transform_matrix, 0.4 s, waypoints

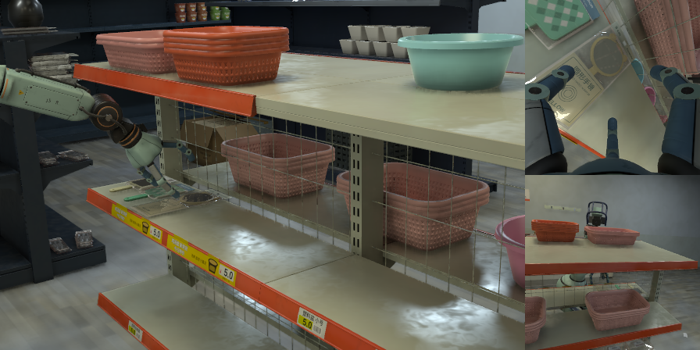R 422 -401 84, 47 -47 -75, -38 -87 30, 118, tips 0 -67 147, 58 33 147, -58 33 146. Camera -1201 -925 534, 95 17 -26, 17 -98 -4
matrix: 0.793 -0.385 0.473 0.422 -0.145 -0.872 -0.467 -0.401 0.592 0.301 -0.747 0.084; gripper: 0.118; thumb: 0.000 -0.067 0.147; index: 0.058 0.033 0.147; middle: -0.058 0.033 0.146

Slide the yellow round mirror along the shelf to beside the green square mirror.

matrix: 0.810 -0.376 0.451 0.341 -0.161 -0.881 -0.446 -0.356 0.564 0.289 -0.773 0.097; thumb: 0.000 -0.068 0.147
